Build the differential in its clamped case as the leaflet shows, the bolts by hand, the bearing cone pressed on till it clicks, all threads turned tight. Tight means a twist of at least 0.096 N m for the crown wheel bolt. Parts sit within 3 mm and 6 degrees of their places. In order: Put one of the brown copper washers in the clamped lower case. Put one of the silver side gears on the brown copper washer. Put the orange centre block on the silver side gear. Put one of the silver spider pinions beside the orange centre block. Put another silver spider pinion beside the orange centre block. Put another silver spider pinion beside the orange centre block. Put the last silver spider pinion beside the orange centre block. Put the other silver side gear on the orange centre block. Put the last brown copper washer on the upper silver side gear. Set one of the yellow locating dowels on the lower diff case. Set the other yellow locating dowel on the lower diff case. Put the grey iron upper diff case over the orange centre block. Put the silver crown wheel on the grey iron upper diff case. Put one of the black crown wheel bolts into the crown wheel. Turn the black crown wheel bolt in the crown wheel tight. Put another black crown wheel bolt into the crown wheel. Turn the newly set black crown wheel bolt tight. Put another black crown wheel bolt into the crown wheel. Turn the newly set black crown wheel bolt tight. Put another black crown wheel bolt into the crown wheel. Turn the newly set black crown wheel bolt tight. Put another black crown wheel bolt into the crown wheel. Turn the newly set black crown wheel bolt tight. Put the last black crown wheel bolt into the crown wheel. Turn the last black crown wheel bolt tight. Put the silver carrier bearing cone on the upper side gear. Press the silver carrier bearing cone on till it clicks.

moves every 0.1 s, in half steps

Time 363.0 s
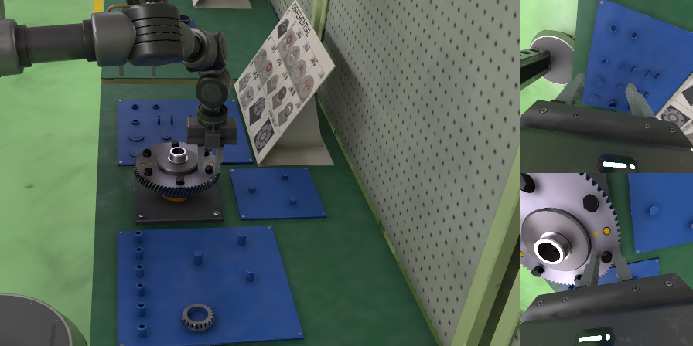C533 R491720590500600500597500524027e464618544 L438705679500600500598500520075e410615727

R500498500500374500500e498494504
R499500499500374500500e500500500
R500498500500374500500e500498497
R500500500500372500500e500500497
R500500500500372500500e500500500
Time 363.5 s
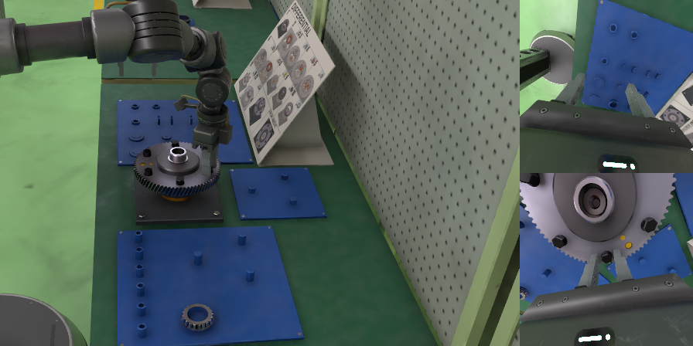C533 R491719590500600500520500598027e463618544 L438705678500600500598500520075e410615727

R500500500500374500500e500498500
R500498500500372500500e500500500
R500500500500372500500e500500500
R500500500500372500500e502506496
R500500500500372500500
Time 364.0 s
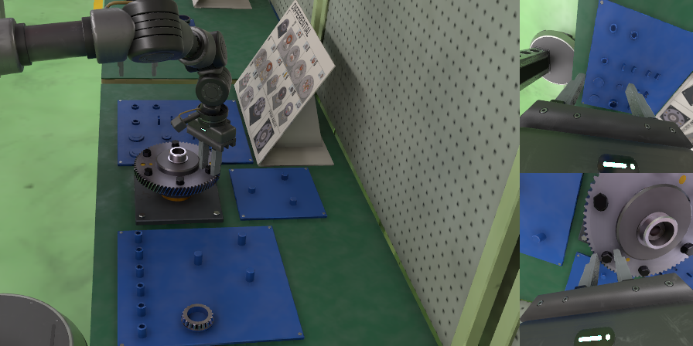C533 R491719591500600500420500560027e463618544 L438705679500600500598500520075e409615727

R499500499500374500500e500498500
R500498500500374500500e500500500
R500500500500374500500e502506496
R500500500500378500500
R499500499499396501500e497488508
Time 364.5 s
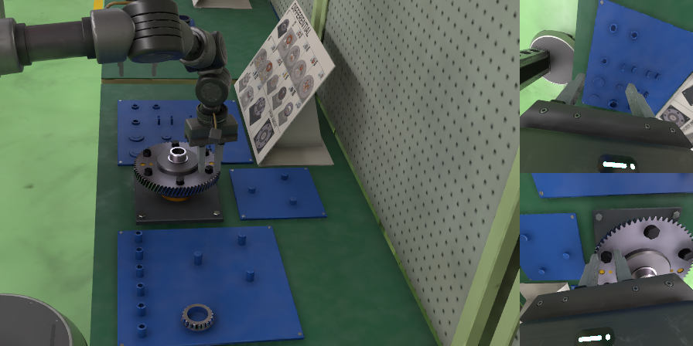C533 R491720590501600500411500455027e463617544 L438705678500600500598500520075e410615727

R500498500499420501500
R500500500500450500500
R500500500500476500483
R500500500501492501500
hold
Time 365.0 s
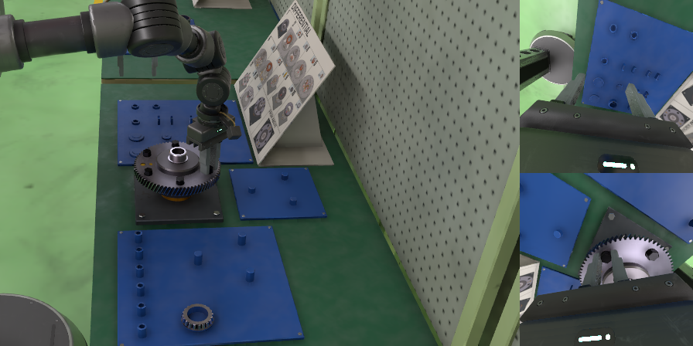C533 R491719591500600500436500423017e463615546 L438705679500600500598500520075e410615727

R500500497500500500500
hold
R500500497500500500494
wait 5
R501500499500550500500
R501500499500600500500
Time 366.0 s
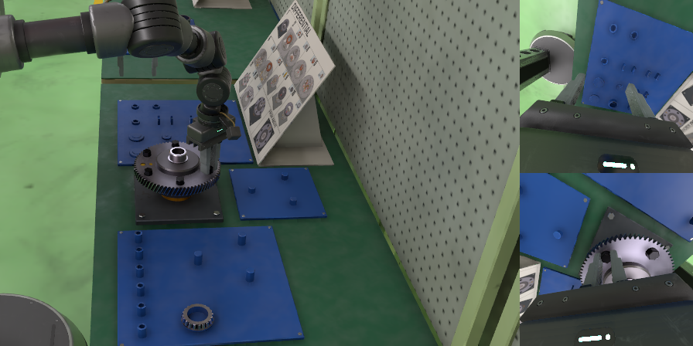C533 R491719591500600500428500431016e463616545 L438705679500600500598500520075e410615727

R501500499500624500500
R500500497499626499500
R500500497499628499500
R500500497500628500500
R499500499500628500500
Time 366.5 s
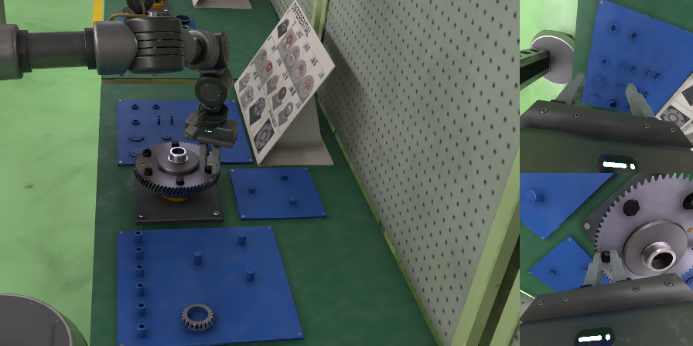C533 R491719591500600500406500534016e465624541 L438705679500600500598500520075e409615727

R499500499500628500500
R499500499500626500500e502512496
R499500499500626500500e499494501
R499500499500626500500e499494501
R499500499500628500500e500500500
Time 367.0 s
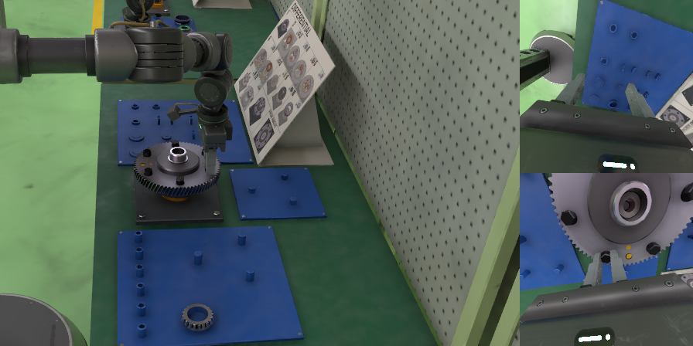C533 R491720591500600500491500600016e465627540 L438705679500600500598500520075e410615727

R499500499500626500500e500500500
R499500499500626500500e500498500
R499500499500628500500e501502499
R499500499500628500500e499500499
R499500499500626500500e501496501
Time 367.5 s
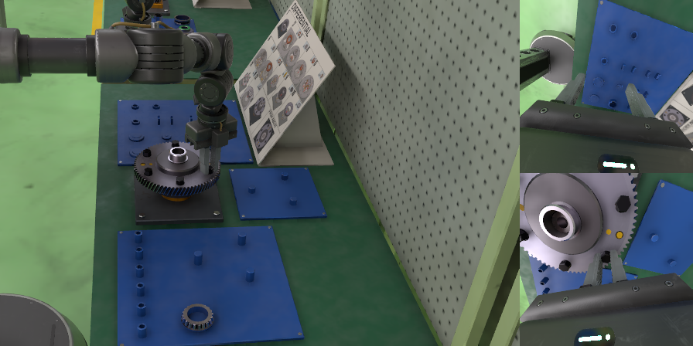C533 R491720591500600500586500552016e465627540 L438705679500600500598500520075e410615727

R499500499500628500500e499500501
R500500500500628500500e501498501
R500500500500626500500e501498501
R500500500500626500500e503502500
R500500500500624500500e499500501
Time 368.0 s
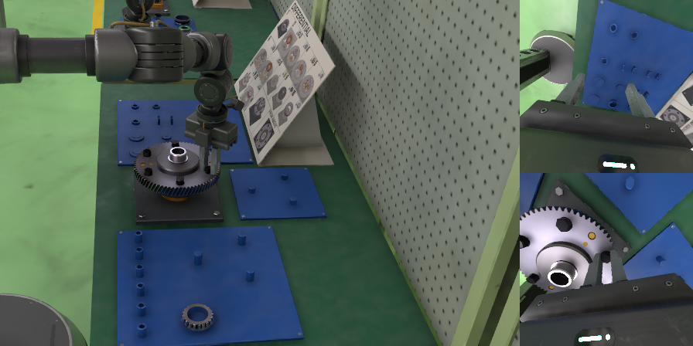C533 R491720591500600500584500445016e465627541 L438705679500600500598500520075e410615727

R500500500500604500500
R500500500500580500500
R501500499500550500500
R501500499500526500511
R501500499500510500500
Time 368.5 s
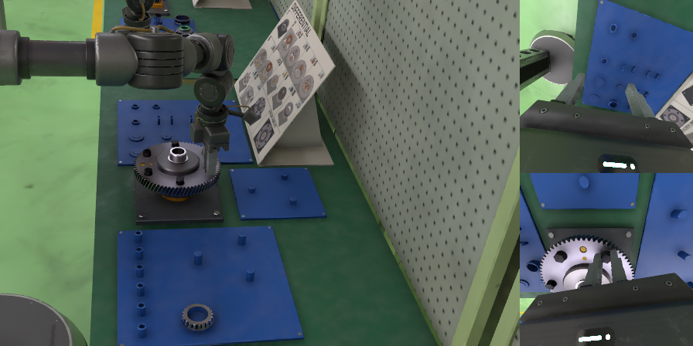C533 R491720591500600500536500407018e465629540 L438705679500600500598500520075e410615727

hold
hold
R497500500500490500500
R497498500500450500500e498480504
R500498500500404500500
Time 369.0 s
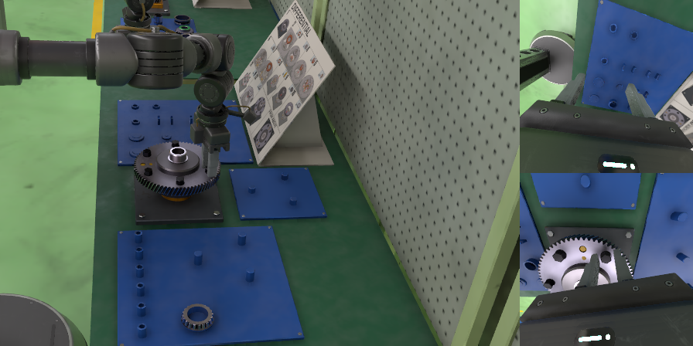C533 R491720590500600500546500411027e465628540 L438705679500600500598500520075e410615727

R500498500500378500500
R500500500500374500500
R500500500500372500500e497470511
R500500500500372500500
R500500500500372500500
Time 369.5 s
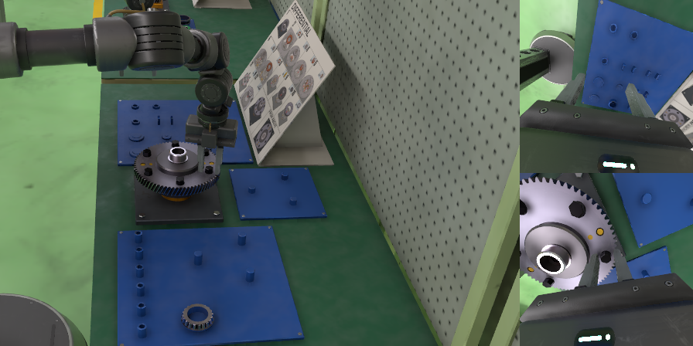C533 R491720590500600500600500502027e464621543 L438705678500600500598500520075e410615727

R499500501500374500500
R500498500500374500500e498490504
R500498500500374500500e500500497
R499500499500372500500e500502500
R499500499500372500500e500498500
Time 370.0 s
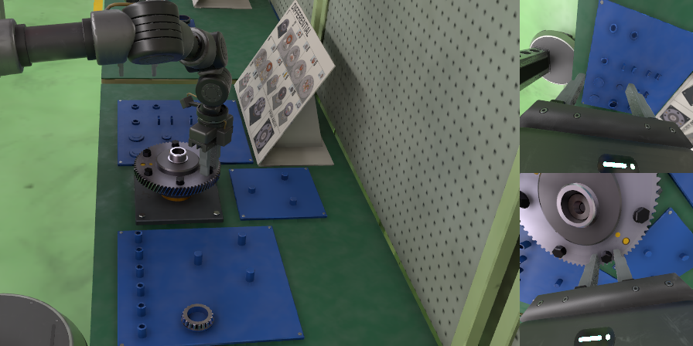C533 R491720590500600500542500591027e464618544 L438705678500600500598500520075e410615727

R500500500500372500500e500498500
R500500500500372500500e500502500
R500500500500372500500e500500500
R500498500500374500500e500500500
R500500500500374500500e500500500
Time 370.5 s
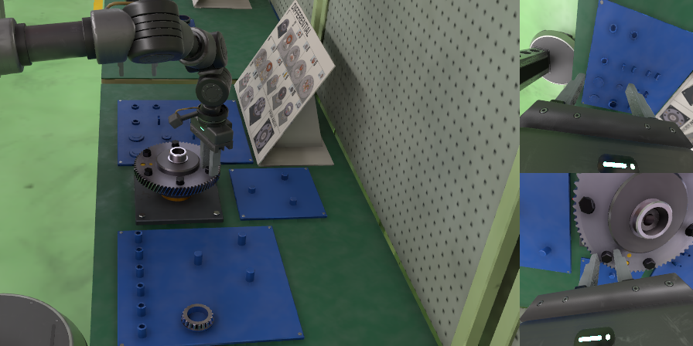C533 R491720590500600500436500577027e464618544 L438705679500600500598500520075e410615727

R499500501500374500500e500500500
R500500500500372500500e500500500
R500500500500372500500e500500500
R499500499500372500500e500500500
R500498500500376500500e500500500
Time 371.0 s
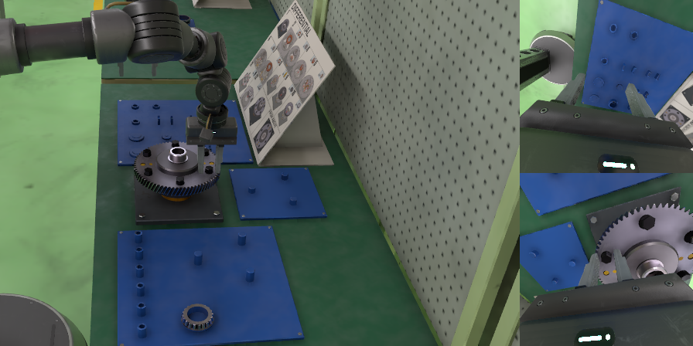C533 R491720591500600500403500475027e463618544 L438705679500600500598500520075e410615727

R500500500500396500500
R500500500500422500500
R500498500500452500500
R500498500500474500483
hold
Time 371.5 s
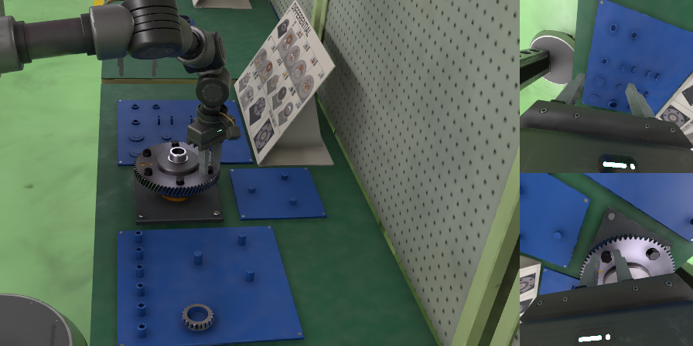C533 R491720591500600500435500424027e463616545 L438705679500600500598500520075e409615727

hold
hold
hold
hold
R499500499500550500493
R499500499500600500500
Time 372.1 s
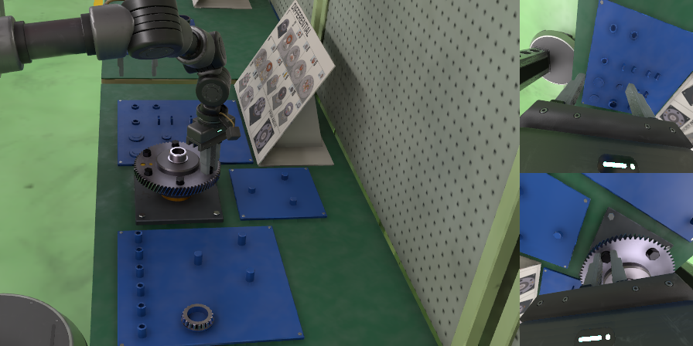C533 R491720591500600500428500431016e463617545 L438705679500600500598500520075e409615727

R499500499500624500500
R500500500500626500500
R500500500500628500500
R500500500500628500500
R500500500500626500500
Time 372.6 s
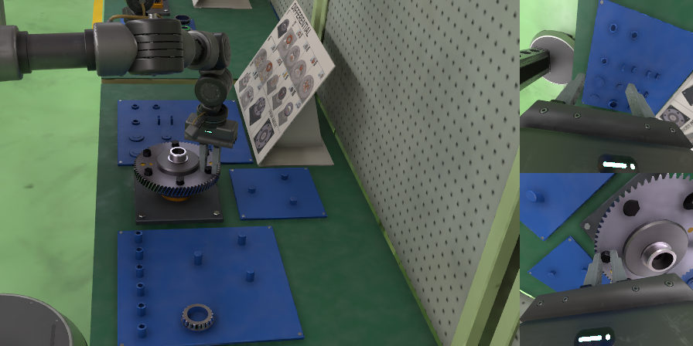C533 R491720591500600500406500534016e465625542 L438705679500600500598500520075e409615727

R499500499500628500500e503520492
R499500499500626500500e502510496
R499500499500626500500e503502497
R500500500500626500500e503498500
R500500500500628500500e501496501
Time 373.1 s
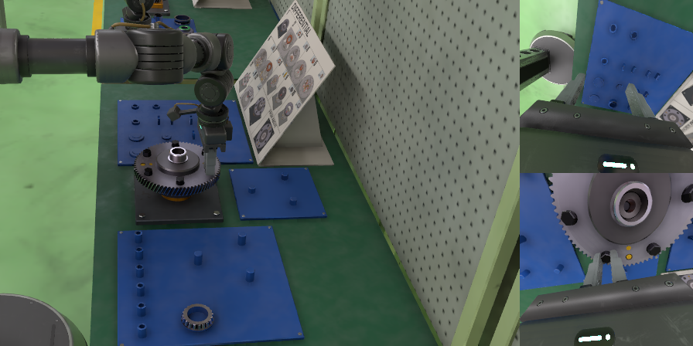C533 R491720591500600500490500599016e465628541 L438705679500600500598500520075e410615727

R500500500500628500500e500500500
R499500499500628500500e500500497
R499500499500628500500e500498497
R499500499500628500500e500502497
R500500497499626499500e500504500
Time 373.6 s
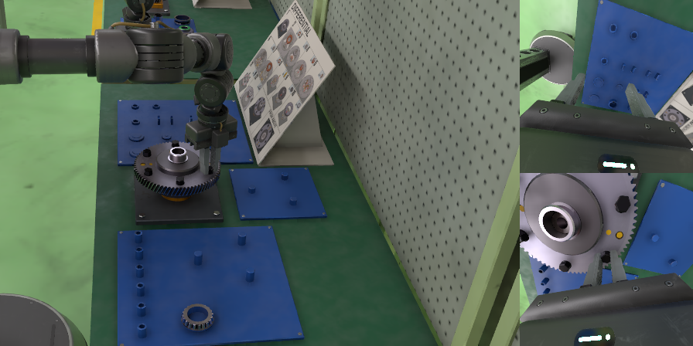C533 R491720591500600500586500551016e465627540 L438705679500600500598500520075e409615727

R500500497500626500500e500500503
R499500499500628500500e500498500
R499500499500626500500e500498500
R499500499500628500500e500498500
R499500499500622500500
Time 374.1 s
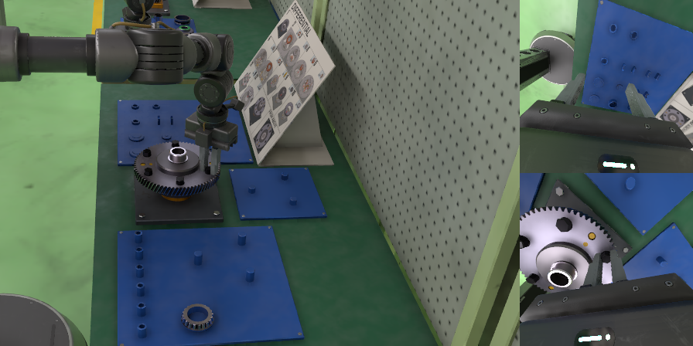C533 R491720591500600500584500445016e465627540 L438705679500600500598500520075e410614727

R499500499500604500500e501500501
R499500499500580500500 Le499504501
R499500499500550500500e500496500
R499500499500526500511
hold
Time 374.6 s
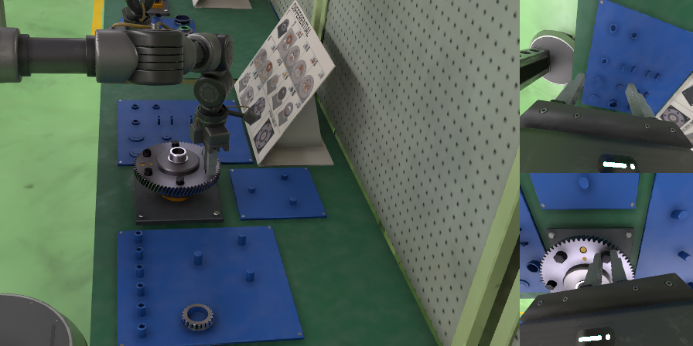C533 R491720591500600500536500407016e465628540 L438705679500600500598500520075e410615727

R499500499500502500500
hold
R501500501500492500500
R501500501500450500500
R500500500500404500500
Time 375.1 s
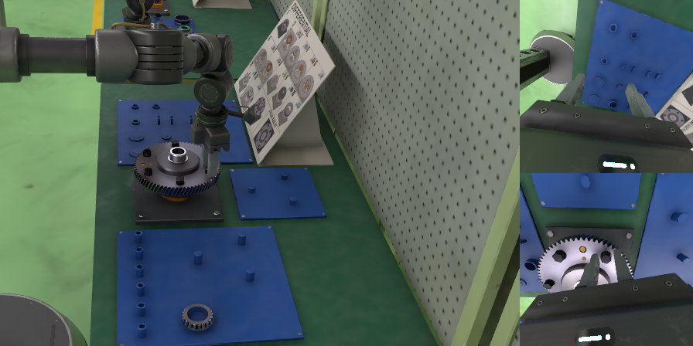C533 R491720591500600500547500412027e465627541 L438705679500600500598500520075e410615727

R499500499500380500500e497466511
R500498500500374500500
R500498500500372500500
R499498501500374500500
R499500499500374500500
